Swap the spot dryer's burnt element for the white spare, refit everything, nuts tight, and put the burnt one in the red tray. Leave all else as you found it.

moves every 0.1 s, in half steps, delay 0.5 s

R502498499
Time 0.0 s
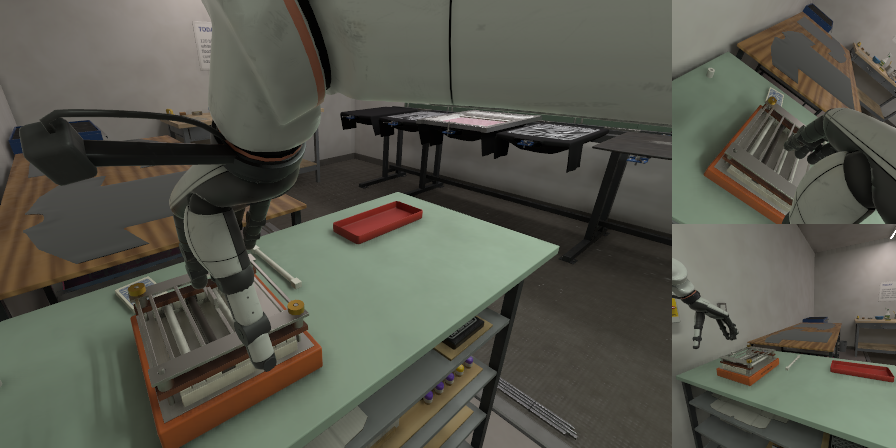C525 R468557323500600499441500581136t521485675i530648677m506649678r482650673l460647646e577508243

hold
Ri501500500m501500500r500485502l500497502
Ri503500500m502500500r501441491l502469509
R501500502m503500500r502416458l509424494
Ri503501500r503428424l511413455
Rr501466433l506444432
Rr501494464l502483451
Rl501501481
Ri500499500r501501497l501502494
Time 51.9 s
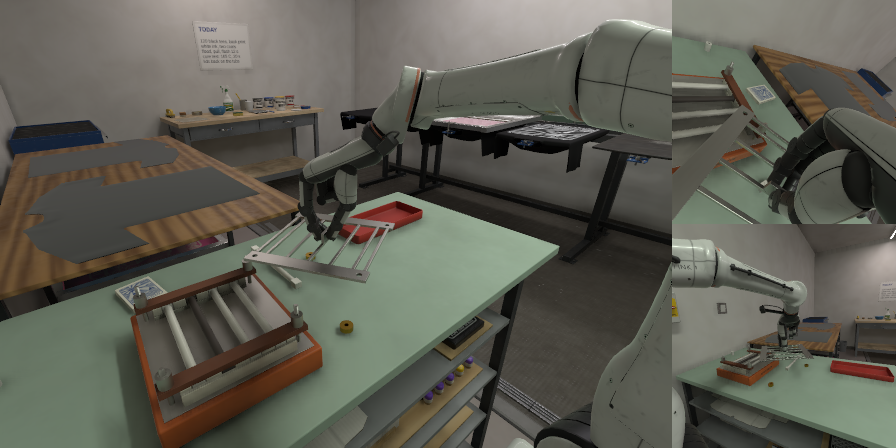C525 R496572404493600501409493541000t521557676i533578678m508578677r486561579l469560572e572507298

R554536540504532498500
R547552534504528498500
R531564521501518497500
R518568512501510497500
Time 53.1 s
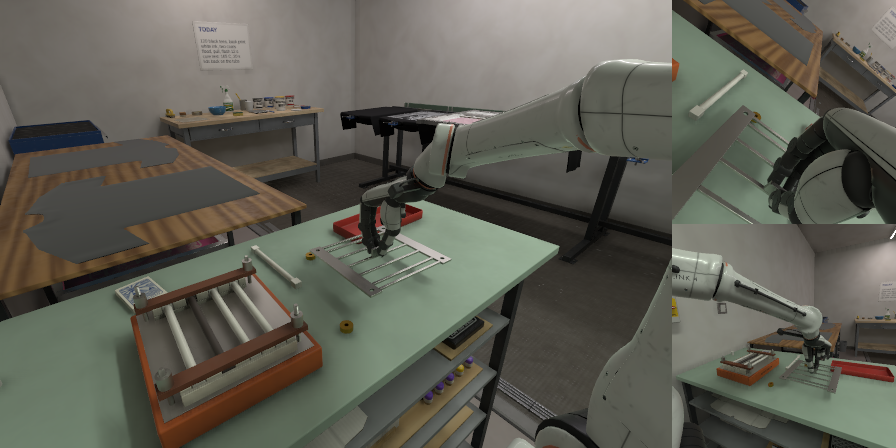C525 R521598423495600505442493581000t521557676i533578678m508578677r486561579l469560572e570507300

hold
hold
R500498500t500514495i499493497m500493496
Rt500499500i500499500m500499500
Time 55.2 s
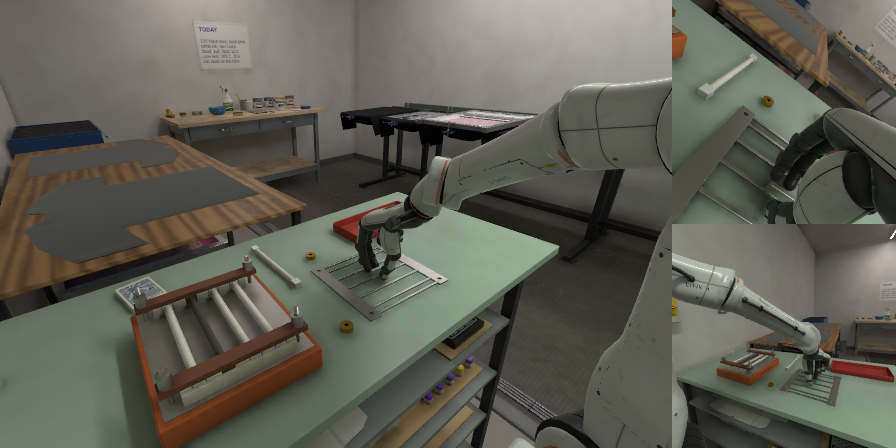C525 R521609423496600505442493581022t521545676i533588678m509588678r486558592l469556581e570507303

R502446499
R498446496
R495442493
R489440485
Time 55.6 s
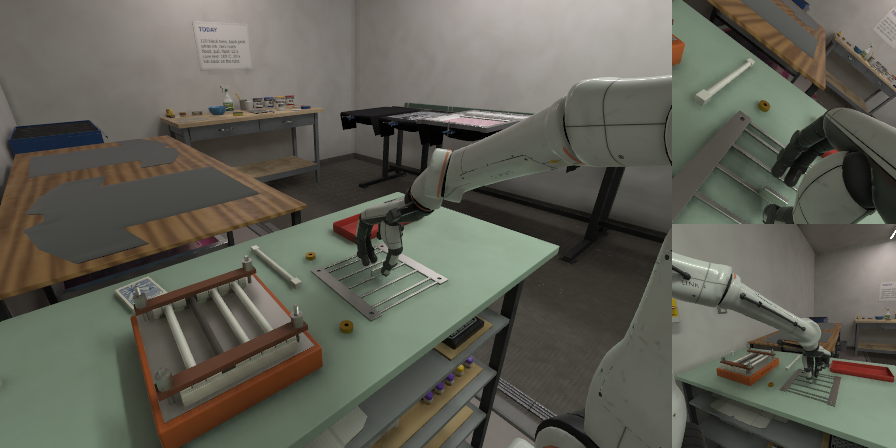C525 R521603423496600506442493581037t521538676i533595678m509595678r486557594l469556584e570507301

R483438477
R474442465497500499500
R461450451
R450464439497500499500
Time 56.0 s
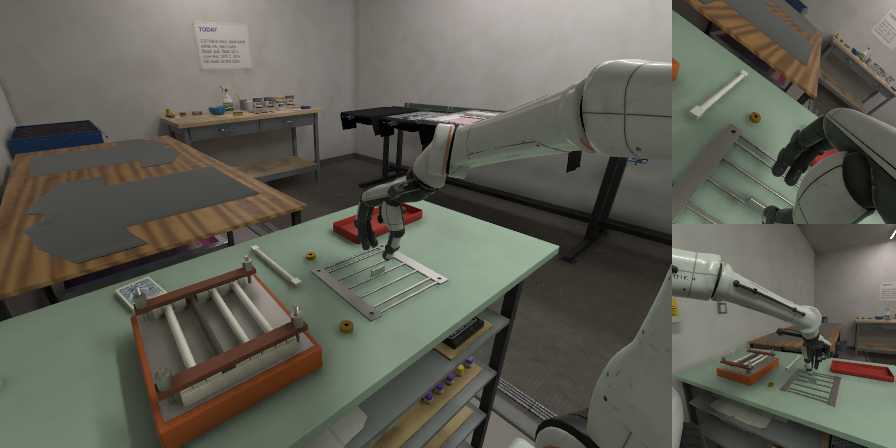C525 R521591423495600506442493581038t521537676i533596678m509596678r486557594l470555585e571507297

R440478426
R435488419497500497500
R434496418
R434500418496498500500
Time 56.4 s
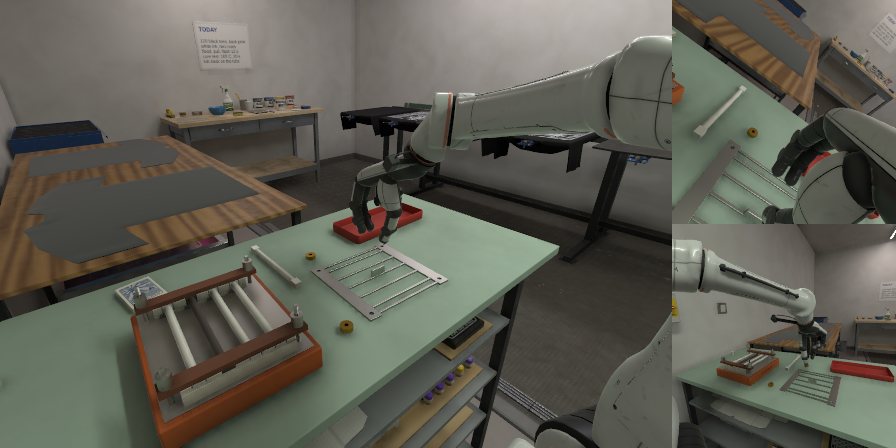C525 R516579417496600505442494581038t521537676i533596678m509596678r486557594l470555585e574507290

R431500416496498500500
R431500416496500500500
R431498416496500500500
R434498418496498500500
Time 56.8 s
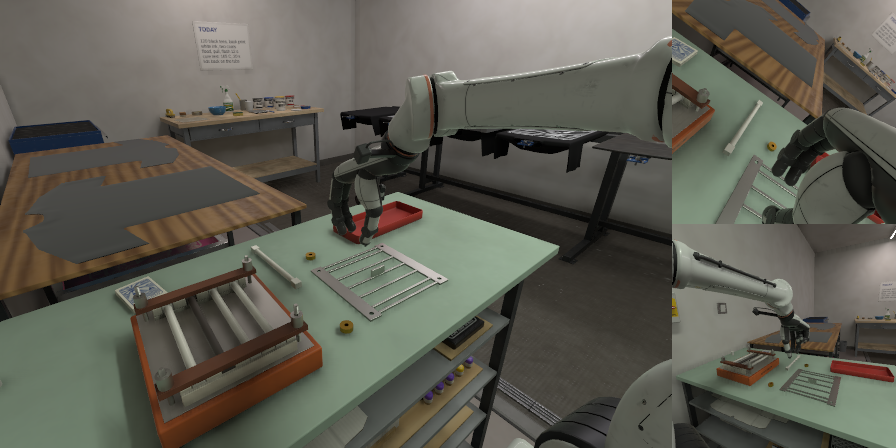C525 R504574400498600504443495582038t521537676i533596678m509596678r486557594l470555585e581509284

R431500416494498501500
R432500418
R431500416495500498500
R432500418495500498500
